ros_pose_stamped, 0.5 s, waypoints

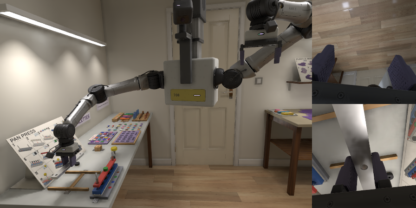R 543 -495 886, 0 0 -100, 34 -94 0, 28. L 342 336 1348, 0 0 -100, 0 -100 0, 94. Base. Camera 1069 288 1333, -88 -44 -19, -44 90 -5
right_pose: {position: {x: 0.5429, y: -0.4954, z: 0.8859}, orientation: {x: 0.985, y: 0.174, z: 0.000, w: 0.001}}
right_gripper: {position: 0.0278}
left_pose: {position: {x: 0.3415, y: 0.3362, z: 1.3476}, orientation: {x: 1.000, y: 0.001, z: 0.000, w: 0.000}}
left_gripper: {position: 0.0940}
base: {forward: 0.0000, left: 0.0000, turn_left: 0.000}

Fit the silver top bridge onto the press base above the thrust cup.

right_pose: {position: {x: 0.4842, y: -0.3408, z: 0.9465}, orientation: {x: 0.983, y: 0.182, z: -0.002, w: -0.001}}
right_gripper: {position: 0.0182}
left_pose: {position: {x: 0.3417, y: 0.3362, z: 1.3475}, orientation: {x: 1.000, y: 0.001, z: 0.000, w: 0.000}}
